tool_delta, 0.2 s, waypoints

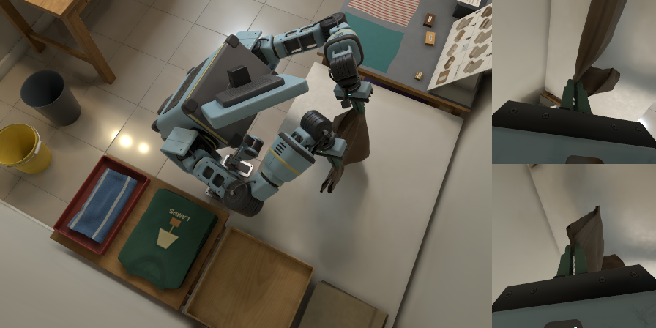R 251 1172 468, 42 88 -22, -78 47 41, 5. L 347 1161 660, 42 88 -22, -78 48 41, 4. Base. Camera 1543, -4 93 37, 100 4 0

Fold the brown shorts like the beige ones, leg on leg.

R500500500500500500495 L500500500500500500496
